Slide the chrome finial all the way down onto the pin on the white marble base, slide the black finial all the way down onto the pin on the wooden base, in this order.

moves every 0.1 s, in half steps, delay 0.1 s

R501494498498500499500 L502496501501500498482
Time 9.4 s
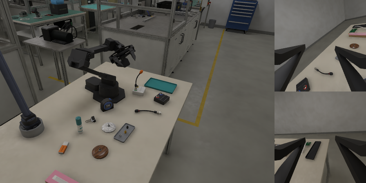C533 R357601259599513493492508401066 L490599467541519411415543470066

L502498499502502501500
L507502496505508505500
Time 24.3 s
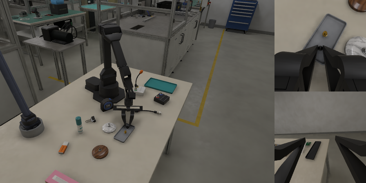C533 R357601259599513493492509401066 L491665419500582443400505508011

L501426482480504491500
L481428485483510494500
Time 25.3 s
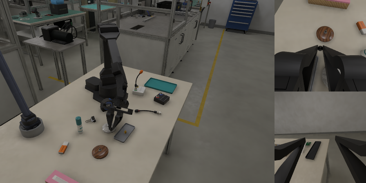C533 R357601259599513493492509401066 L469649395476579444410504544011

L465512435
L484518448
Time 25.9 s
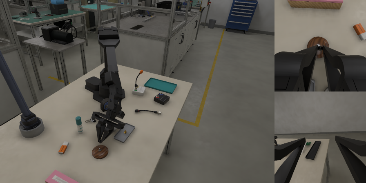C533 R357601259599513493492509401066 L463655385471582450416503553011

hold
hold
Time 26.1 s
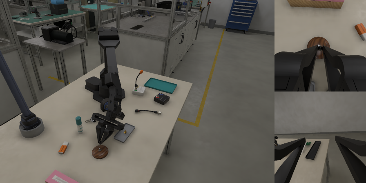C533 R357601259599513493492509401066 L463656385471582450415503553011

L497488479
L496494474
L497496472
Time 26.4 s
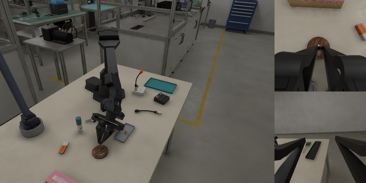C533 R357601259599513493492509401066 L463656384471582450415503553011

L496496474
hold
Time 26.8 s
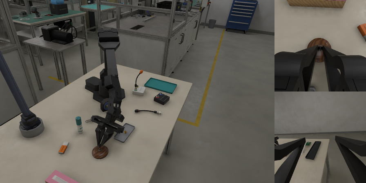C533 R357601259599513493492509401066 L463658382471582450416503553011

hold
L500488485
L502492486
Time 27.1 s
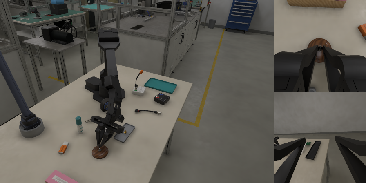C533 R357601259599513493492509401066 L463658382471582450415503553011

L502494486
L502494486
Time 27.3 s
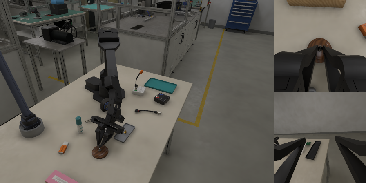C533 R357601259599513493492509401066 L463659382471582450416503554011

L502496486
L502498486
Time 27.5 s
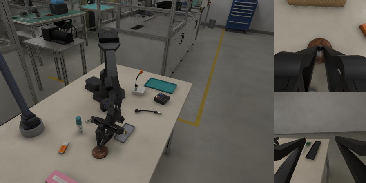C533 R357601259599513493492509401066 L463659382471582450416503554011

hold
hold
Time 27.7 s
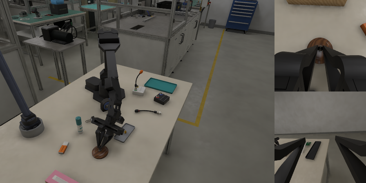C533 R357601259599513493492509401066 L463660382471582450416503554011

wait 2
L501492488
L501496488
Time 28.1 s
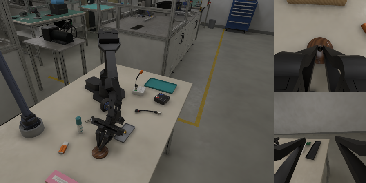C533 R357601259599513493492509401066 L463661382471582450416503554011

L502500486
L501500488
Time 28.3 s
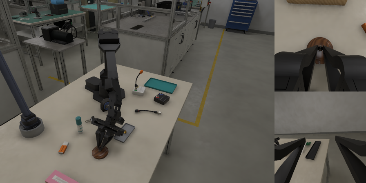C533 R357601259599513493492509401066 L463661381471582450416503554011

L501498488
hold
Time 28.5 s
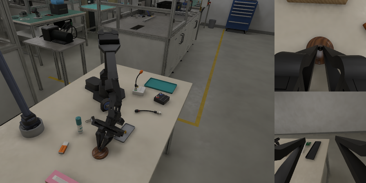C533 R357601259599513493492509401066 L463662381471582450416503554011

hold
hold
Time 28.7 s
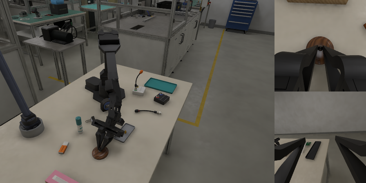C533 R357601259599513493492509401066 L463662381471581449416504554011

L500488492496500499513
L500486492
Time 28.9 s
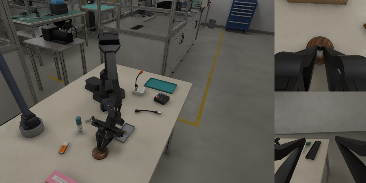C533 R357601259599513493492509401066 L463662381471581449416504554011

hold
hold
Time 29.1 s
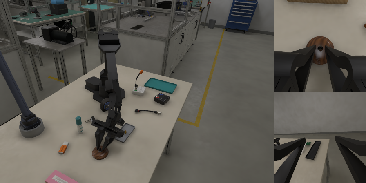C533 R357601259599513493492509401066 L463662381471581449416504553023

hold
L500482492
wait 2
L501458488490500497500
L502434484484500498500
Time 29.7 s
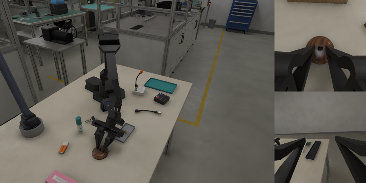C533 R357601259599513493492509401066 L463662381471582450416504554024

L503416495484502498500
L506408510487502501500
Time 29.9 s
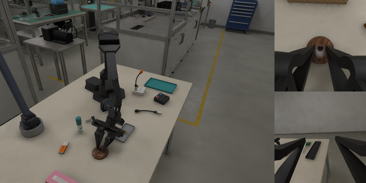C533 R357601259599513493492509401066 L463661381472581449416505554024

L518398534
L533386554
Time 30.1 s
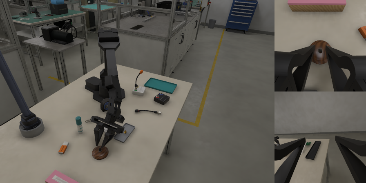C533 R357601259599513493492509401066 L463655381471579447416506555024

L545382565496498499500
L546388570499496498500
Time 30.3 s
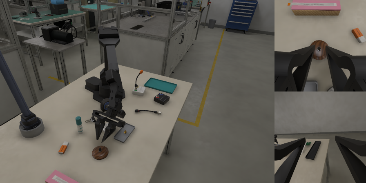C533 R357601259599513493492509401066 L464649385470579447416505555024

L541402558
L533418542501498496500
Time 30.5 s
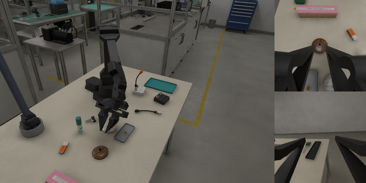C533 R357601259599513493492509401066 L468640390471579446416505554024

L523440524
hold
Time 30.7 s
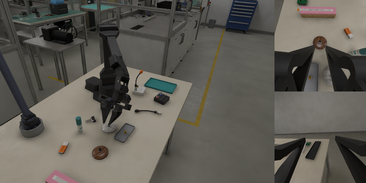C533 R357601259599513493492509401066 L471635395471581448416504554024

hold
hold
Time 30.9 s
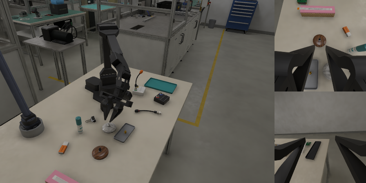C533 R357601259599513493492509401066 L471633396471581449416504554024

hold
hold
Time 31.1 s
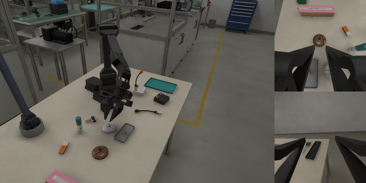C533 R357601259599513493492509401066 L471633397471581450416504554024

hold
hold
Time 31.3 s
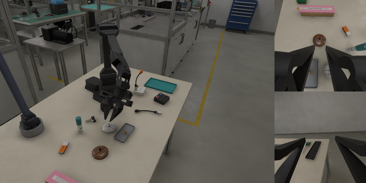C533 R357601259599513493492509401066 L471633397471581450416504554024

hold
hold
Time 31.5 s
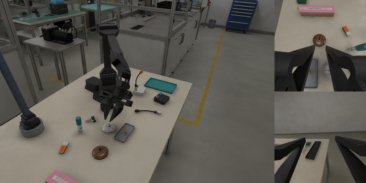C533 R357601259599513493492509401066 L471633397471581450416504554024

hold
hold
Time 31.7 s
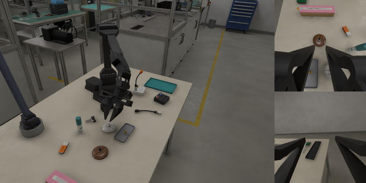C533 R357601259599513493492509401066 L471633397471581450416504554024

done
